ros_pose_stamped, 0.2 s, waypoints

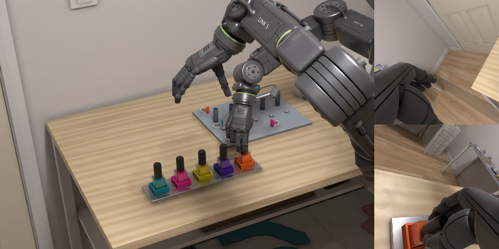R 452 -133 68, 0 0 -100, -4 100 0, 16, tips 13 25 104, 20 55 105, 5 52 105, -8 34 55, -18 33 50. L 433 216 412, 0 0 -100, -93 -38 0, 81, tips 13 10 103, 18 -89 104, 3 -90 105, -11 -90 102, -24 -88 86. Base. Camera 35 1256 993, 33 -80 -51, -93 -36 -4
right_pose: {position: {x: 0.4521, y: -0.1332, z: 0.0683}, orientation: {x: 0.021, y: -1.000, z: -0.002, w: 0.002}}
right_gripper: {position: 0.0160}
right_thumb: {thumb_x: 0.0127, thumb_y: 0.0249, thumb_z: 0.1043}
right_index: {index_x: 0.0196, index_y: 0.0547, index_z: 0.1050}
right_middle: {middle_x: 0.0053, middle_y: 0.0523, middle_z: 0.1049}
right_ring: {ring_x: -0.0084, ring_y: 0.0335, ring_z: 0.0554}
right_little: {little_x: -0.0179, little_y: 0.0326, little_z: 0.0498}
left_pose: {position: {x: 0.4330, y: 0.2165, z: 0.4121}, orientation: {x: -0.831, y: 0.557, z: 0.001, w: 0.000}}
left_gripper: {position: 0.0806}
left_thumb: {thumb_x: 0.0127, thumb_y: 0.0103, thumb_z: 0.1033}
left_index: {index_x: 0.0177, index_y: -0.0890, index_z: 0.1043}
left_middle: {middle_x: 0.0033, middle_y: -0.0895, middle_z: 0.1052}
left_ring: {ring_x: -0.0105, ring_y: -0.0901, ring_z: 0.1021}
left_little: {little_x: -0.0237, little_y: -0.0879, little_z: 0.0857}
base: {forward: 0.0000, left: 0.0000, turn_left: 0.000}

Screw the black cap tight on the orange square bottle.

right_pose: {position: {x: 0.4521, y: -0.1331, z: 0.0671}, orientation: {x: -0.007, y: -1.000, z: -0.002, w: 0.002}}
right_gripper: {position: 0.0000}
right_thumb: {thumb_x: 0.0136, thumb_y: 0.0361, thumb_z: 0.1014}
right_index: {index_x: 0.0191, index_y: 0.0484, index_z: 0.1041}
right_middle: {middle_x: 0.0053, middle_y: 0.0482, middle_z: 0.1030}
right_ring: {ring_x: -0.0084, ring_y: 0.0335, ring_z: 0.0534}
right_little: {little_x: -0.0174, little_y: 0.0326, little_z: 0.0478}
left_pose: {position: {x: 0.4328, y: 0.2164, z: 0.4122}, orientation: {x: -0.831, y: 0.557, z: 0.001, w: 0.000}}
base: {forward: 0.0001, left: 0.0000, turn_left: 0.000}
